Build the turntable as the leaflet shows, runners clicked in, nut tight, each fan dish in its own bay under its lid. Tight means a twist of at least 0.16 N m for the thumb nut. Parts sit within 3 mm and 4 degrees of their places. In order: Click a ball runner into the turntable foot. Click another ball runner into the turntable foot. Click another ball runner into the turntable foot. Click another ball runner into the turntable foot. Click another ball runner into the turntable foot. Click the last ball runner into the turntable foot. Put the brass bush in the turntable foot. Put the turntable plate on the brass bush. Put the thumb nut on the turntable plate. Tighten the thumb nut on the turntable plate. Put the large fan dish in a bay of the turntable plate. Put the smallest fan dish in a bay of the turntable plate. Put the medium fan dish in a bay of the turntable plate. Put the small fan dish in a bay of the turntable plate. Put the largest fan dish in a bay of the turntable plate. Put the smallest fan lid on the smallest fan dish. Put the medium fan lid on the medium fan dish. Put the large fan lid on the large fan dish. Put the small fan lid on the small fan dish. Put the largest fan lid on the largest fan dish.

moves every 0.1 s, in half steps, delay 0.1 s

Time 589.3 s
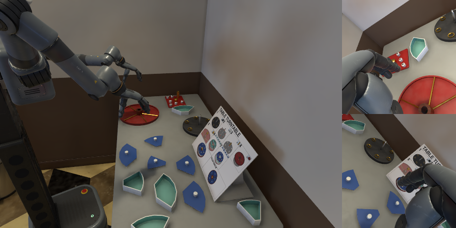C531 R460624466501600500586499551096t517487622i529606624m506607625r482607621e392516407 L440635586501600500414501449096t517513622i529394623m506393625r482393621e333606605

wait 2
R506496497500500498500
R518490494499500494500
R529484491499502492500e497510486
R539480487499502490500
R546476480499504486500
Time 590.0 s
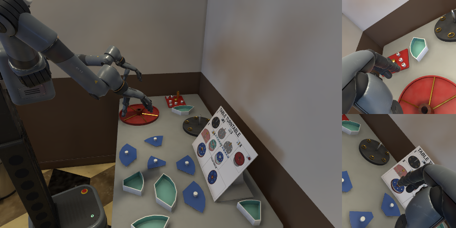C531 R464622465505600500586496551096t517487622i529606624m506607625r482607621e392516406 L440635586501600500414501449096t517513622i529394623m506393625r482393621e333606605

R554474473499504484500e498520472
R558472469497504484500e497528466
R559474463495504486500e499532466
R559476459493506487500e501532468
R556480455489506489500e505536467
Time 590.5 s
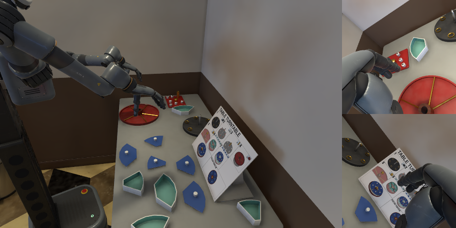C531 R480614456518598496587486548096t517487622i529606623m506607625r482607621e391522399 L440635586501600500414501449096t517513622i529394623m506393625r482393621e333606605

R550488456488502495500e509540469
R545498458488500499500e514542471
R537506463486496503500e518544474
R528516472485492509500e522544480
R517522485485484513500e527544486
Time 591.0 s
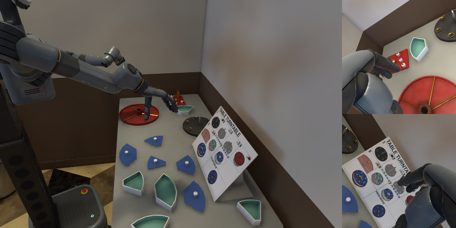C531 R492613444519597486587490549096t517487622i529606623m506607625r482607621e394532391 L440635586501600500414501449096t517513622i529394623m506393625r482393621e333606605

R508526497487478517500e529540489
R499528512488472521500e536538495
R490528525490464523500e538534501
R483526538494456523500e539530505
R478520548496452522500
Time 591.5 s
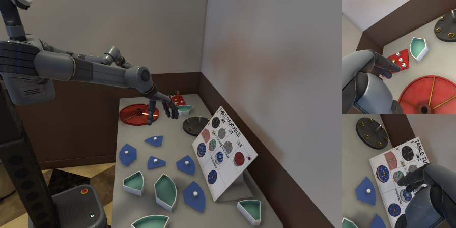C531 R491621447505598479571511569096t517487622i529606623m506607625r482607621e402543389 L440635586501600500414501449096t517513622i529394623m506393625r482393621e333606605

R473512557500448520500
R469504563504446518500
R467496565505446516500
R465490563509446511500
R465484561511446509500e530498524
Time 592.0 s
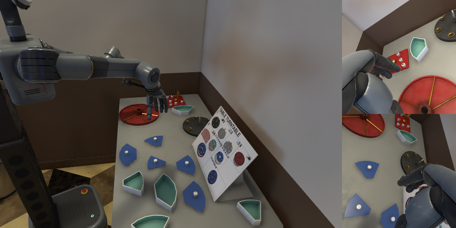C531 R483623463499598482528518594096t517487622i529606623m506607625r482607621e413548393 L440635586501600500414501449096t517513622i529394623m506393625r482393621e333606605

R467480557513448507500e530494526
R469474557514452505500e526490526
R470478551514458505500e522492522
R477478540512464503500e518492519
R481480532510470503500e515492517
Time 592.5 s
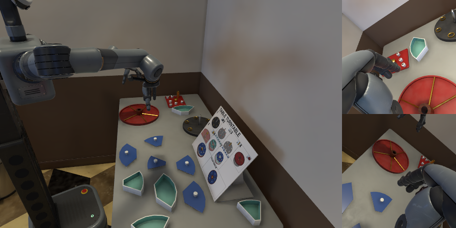C531 R475617478500600494484506598096t517487622i529606623m506607625r482607621e419547399 L440635586501600500414501449096t517513622i529394623m506393625r482393621e333606605

R484484525510478501500e511494513
R487488517508486501500
R493492511504492500500
hold
hold
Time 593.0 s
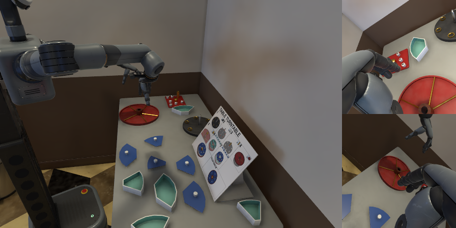C531 R472614483500600500468500595096t517487622i529606623m506607625r482607621e422545402 L440635586501600500414501449096t517513622i529394623m506393625r482393621e333606605

hold
B500500497
B500500485
B500500467
R500500496 L502498496 B500500449
R501500492 B500500438
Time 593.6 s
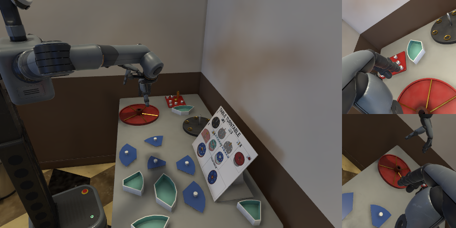C531 R472614478500600500473501596096t517487622i529606623m506607625r482607621e418545398 L444635582501600500412501453096t517513622i529394623m506393625r482393621e338606605

B500500432
R500500496 L500500496 B500500434
B500500442
L498500504 B500500455
B500500471
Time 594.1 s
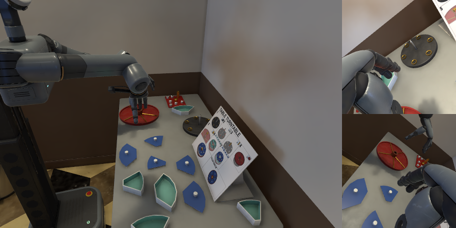C531 R466614443500600500496500600096t517487622i529606623m506607625r482607621e395545379 L463635551501600500403501474096t517513622i529394623m506393625r482393621e366606599

R501500506 B501500489
L499500506 B506500500
B516500505
B528500506
B539500507
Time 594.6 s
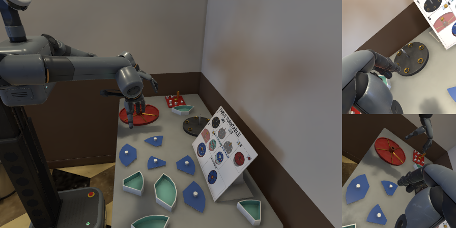C531 R465614438501600500500500600096t517487622i529606623m506607625r482607621e393545376 L467634546501600500402501479096t517513622i529394623m506393625r482393621e374606598

B548500508
B555501509
R502500502 B560501510
B563501510
B564500509
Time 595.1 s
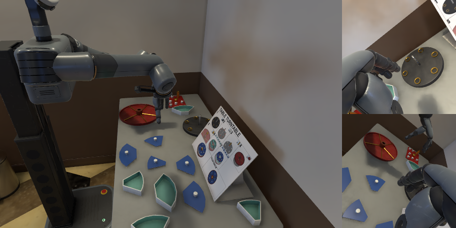C531 R494614448500600500497500600096t517487622i529606623m506607625r482607621e422545384 L492635556501600500403501476096t517513622i529394623m506393625r482393621e396606605

B563501509
B560501510
B555501509
L496498500 B549500506
B540500505
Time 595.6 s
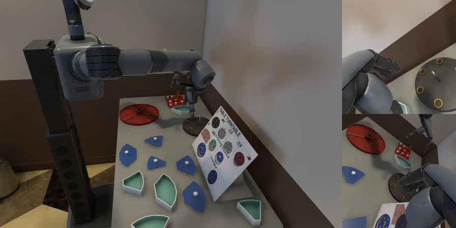C531 R527614462500600500494500600096t517487622i529606623m506607625r482607621e458545396 L522635570500600500404500472096t517513622i529394623m506393625r482393621e423606615

B530500504
B519500503
hold
hold
hold
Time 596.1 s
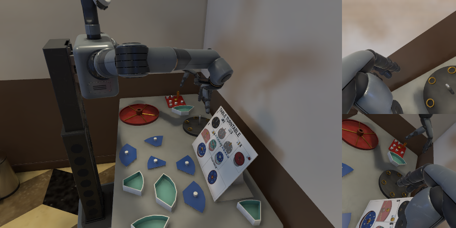C531 R542615468500600500492500600096t517487622i529606623m506607625r482607621e472545400 L535635576500600500404500471096t517513622i529394623m506393625r482393621e435606619

hold
hold
hold
hold
Lr501508501
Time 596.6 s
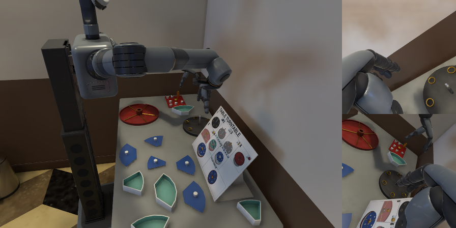C531 R541614468500600500492500600096t517487622i529606623m506607625r482607621e472545400 L534635575501600500404501471096t517513622i529394623m506393625r482393621e435606619

Lr503537497
Lr505562472
Lr504555453
Lr501527452
Lr500506472
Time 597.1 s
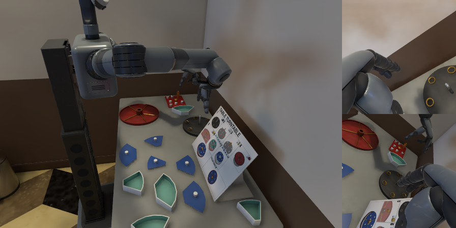C531 R540614468500600500492500600096t517487622i529606623m506607625r482607621e472545400 L534635575501600500404501471096t517513622i529394623m506393625r487454596e435606619

Lr500500490
Lr500500497
hold
L498506504502506504500
L493514509505514510500e499484510
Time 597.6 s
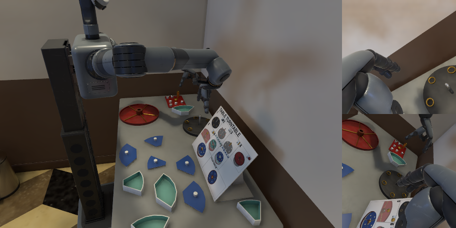C531 R540614468500600500492500600096t517487622i529606623m506607625r482607621e472545400 L534635575501600500404501471096t517513622i529394623m506393625r487460567e435606619

L487522517505522516500e496472518
L482528528508528519500e492464525
L475534536508536523500e488454529
L468534547506540528500e485446531
L461530562502542528500e479436534
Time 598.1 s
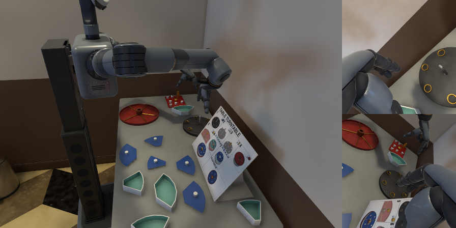C531 R540614468500600500492500600096t517487622i529606623m506607625r482607621e472545400 L529641581487599508401487493096t517513622i529394623m506393625r487460567e434599624

L458524572498542526500e473430534
L455516580492542523500e469424533
L453504586487538517500e460420529
L452492590485532509500e456424524
L455480590482526500500e450426520
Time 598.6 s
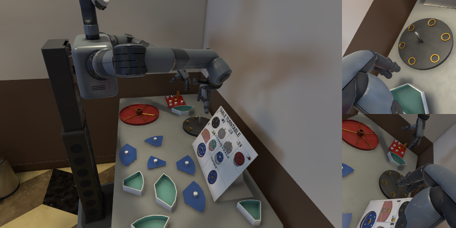C531 R540614468500600500492500600096t517487622i529606623m506607625r482607621e472545400 L518647601470594514411467530096t517513622i529394623m506393625r487460567e426580633

L459472588481520492500e447428513
L467462585483514485500e449438508
L473458579484508479500e448442502
L476458572486504477500e452454500
L482458566490500475500e454462498
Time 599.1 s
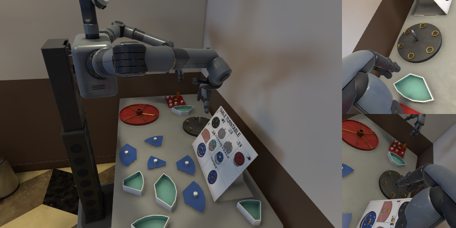C531 R540614468500600500492500600096t517487622i529606623m506607625r482607621e472545400 L508639624481598504415482549096t517513622i529394623m506393625r487460567e412562636

L487460555494498476500e462470497
L488470545496496480500e470480497
L491476531499498486500e478484496
L496486518499498492500
hold
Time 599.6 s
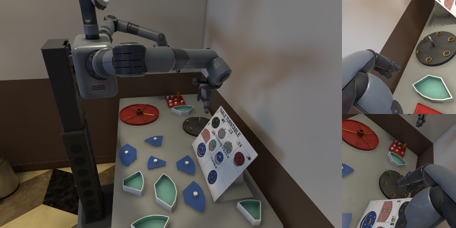C531 R540614468500600500492500600096t517487622i529606623m506607625r482607621e472545400 L505630638501600499413501549096t517513622i529394623m506393625r487460567e402554635

hold
hold
R500502500 L498502500
R500510500e500508500 L498510500e500510500
R500520500e500520500 L500522500e500522500
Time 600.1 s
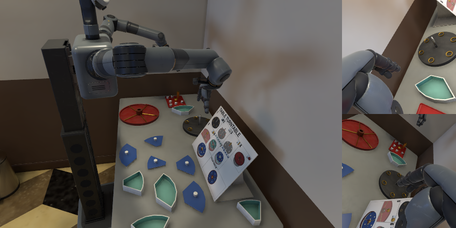C531 R540614468500600500492500600096t517487622i529606623m506607625r482607621e472545400 L505629638502600499413503548096t517513622i529394623m506393625r487460567e401554635

R500532500e500534500 L500532500e500534500
R500542500e500542500 L502540500e500540500
R500550500e500546500 L500550500e502546500
R500554500e502546500 L500554500e502548502
R500546500e502542500 L500546500e500542500
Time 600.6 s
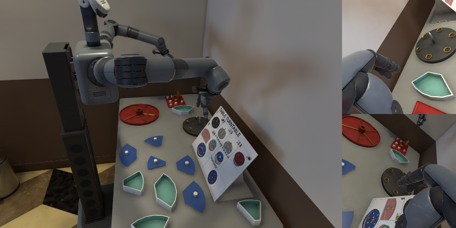C531 R540624468500600500492500600096t517487622i529606623m506607625r482607621e472554400 L505639638502600499412503548096t517513622i529394623m506393625r487460567e402563635

R498540500e500538500 L500540500e500538500
R500538500e500538500 L500540498e500538500
R500540498e500540500 L498540498e500540500
R500538498e498540500 L500536500e500540500
R500542500e500542500 L500542500e500542500
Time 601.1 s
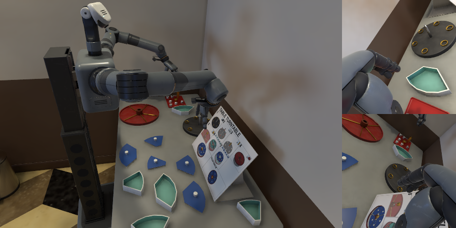C531 R540636468500600500492500600096t517487622i529606623m506607625r482607621e473565400 L505651638502600499413503548096t517513622i529394623m506393625r487460567e402574635

R498542500e500542500 L500542500e500542500
R500542500e500542500 L500542500e500542500
R500540500e500542500 L500540500e500542500
R500542500e500542500 L500542500e500542500
R500540500e500542500 L500540500e500542500
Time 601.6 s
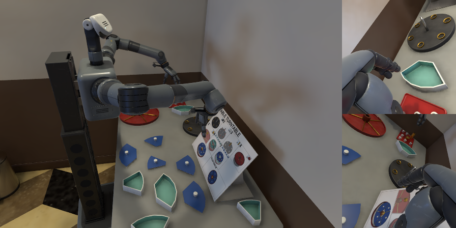C531 R540647468500600500492500600096t517487622i529606623m506607625r482607621e472577400 L505662638502600499412503548096t517513622i529394623m506393625r487460567e402585635

R500542500e500542500 L500542500e500542500
R500540500e500542500 L500540500e500542500
R498540500e500542500 L500540500e500542500
R500540500e500542500 L498540500e498542500
R500538500e498540500 L498538500e498540500
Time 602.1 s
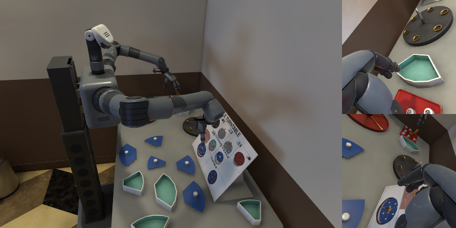C531 R540658468500600500492500600096t517487622i529606623m506607625r482607621e472588400 L505673638502600499413503548096t517513622i529394623m506393625r487460567e402597635

R500530500e498540498 L500530500e498538498
R500518500e498528498 L500518500e498526500
hold
hold
hold
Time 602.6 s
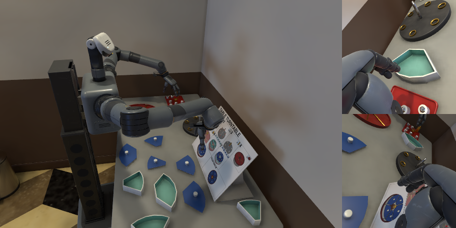C531 R540664468500600500493500600096t517487622i529606623m506607625r482607621e472596400 L505680638502600499413503548096t517513622i529394623m506393625r487460567e401604635

hold
hold
L500520500t500497501i500503501m500503500
L500540498t500492502i499508501m500509500
L500558498t500488502i499511501m500512500
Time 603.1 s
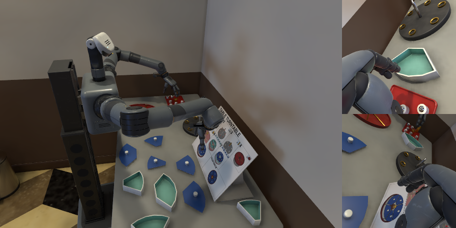C531 R540664468500600500492500600096t517487622i529606623m506607625r482607621e472596400 L505682638502600499412503548096t517512622i529396624m506395625r487460567e402605635

R500500500 L500566500t500489501i499512500m500512500
L500560500t500489500i499511500m500512500
L500542500t500491500i499511500m500512500
L500520498t500490500i499512500m500512500
Lt500489500i499509500m500506500
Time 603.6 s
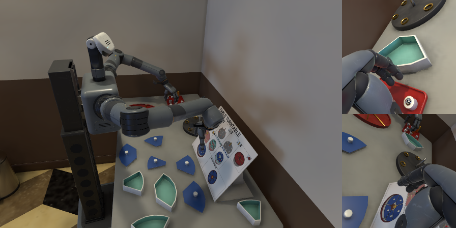C531 R540664468500600500492500600096t517487622i529606623m506607625r482607621e472596400 L505696638502600498412503548063t517494624i527415625m506414625r487460567e406610636

Li500505500m500505500
Lt500499500r500500499
Lt501487498i499509499m500510498r500500497
Lt500498500i500501500m500502500r500500499
L500504500t500496500i500503500m500503500r500500499
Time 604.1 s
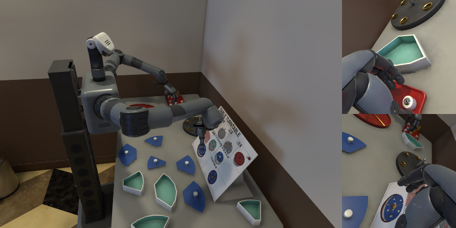C531 R540664468500600500492500600096t517487622i529606623m506607625r482607621e472596400 L505696638502600499412503548039t517481623i526426624m506425624r487460565e406610636

L502514502502500498500t499500500i500503500m500502501r500500502
L504522504502500496500t499496500m500504500
L504528504502500496500t500496500i500505500m500505500r500500501
L502528502t500496500i500504500m500505500
L500520500t500496500i500504500m500505500
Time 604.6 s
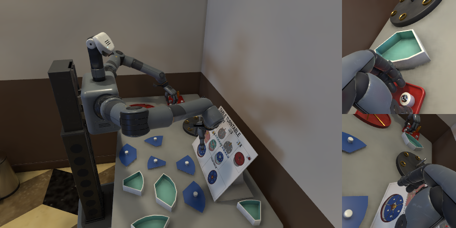C531 R540664468500600500492500600096t517487622i529606623m506607625r482607621e472596400 L506701639505600500413504548032t517478624i526430625m506429624r487460567e407612636

L498510498t500496500i500505500m500505500
Lt500496500i500505500m500505500
L500504500t500495500i500505500m500505500
Lt500495500i500505500m500505500
Lt500494500i500505500m500505500
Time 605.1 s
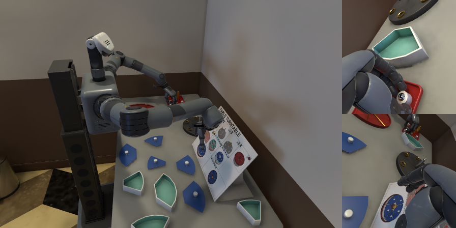C531 R540664468500600500492500600096t517487622i529606623m506607625r482607621e472596400 L506703639505600500413504548020t517473624i525437625m506437624r487460567e407613636

Lt501500500i500501500m500505500
Lt501498500i500501500m500501500
Lt501493498i500503499m500501499r500500499
Lt501488497i500505498m500502498r500500497
L500502500t500489497
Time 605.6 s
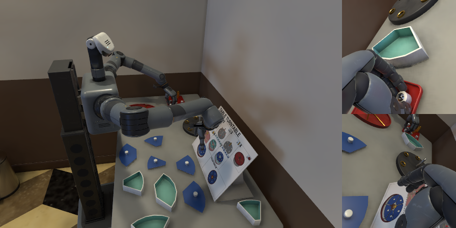C531 R540665468500600500492500600096t517487622i529606623m506607625r482607621e472596400 L506703639505600500413504548016t517471624i525439625m506440625r487460566e408613636

Lt500491498m500504499r500500497
Lt501491498i500506499m500504499r500500497
L500488498r500500497
L502464496
L506444481m500504498r500500497e490472497
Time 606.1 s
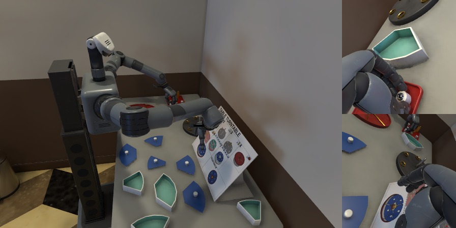C531 R540665468500600500492500600096t517487622i529606623m506607625r482607621e472596400 L506702639505600500413504548015t516470624i525439625m506440625r487460561e407613636

L514434455500498500500e490466495
L524444428t501490497r500499497
L532466407500496502500t502489497
L536490399500494502500i500506498m500504498
L537502394t502489497r500499499
